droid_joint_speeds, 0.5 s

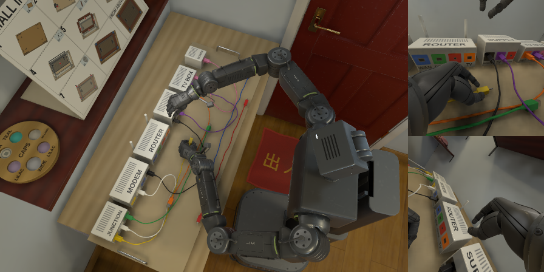R joints 71 61 -80 95 99 -20 -20, 617 -213 171, 36 30 -88, 67 57 47, 3, tips 13 28 104, 13 50 105, 5 37 62, -8 34 55, -18 33 50. L joints 50 10 -77 81 23 -37 93, 534 -167 32, -5 -70 -71, -100 7 0, 7, tips 13 -25 104, 13 -53 105, 6 -37 62, -8 -34 55, -18 -33 50. Torso joints 729. Base. Camera 383 402 1397, 6 -41 -91, -98 -22 3

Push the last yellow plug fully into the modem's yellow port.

[0.00, 0.00, 0.00, 0.00, 0.00, 0.00, 0.00, 0.96, 0.000, 0.000, 0.000, 0.000, 0.000, 0.000, 0.000, 0.000, 0.000, 0.000, 0.000, 0.000, 0.000, 0.000, 0.000, -0.02, -0.03, 0.00, -0.04, -0.02, 0.02, 0.00, 0.89, 0.000, 0.010, 0.003, -0.002, -0.010, 0.003, -0.002, -0.001, 0.005, 0.000, 0.001, 0.007, 0.000, 0.001, 0.003, 0.000, 0.000, 0.000, 0.000]
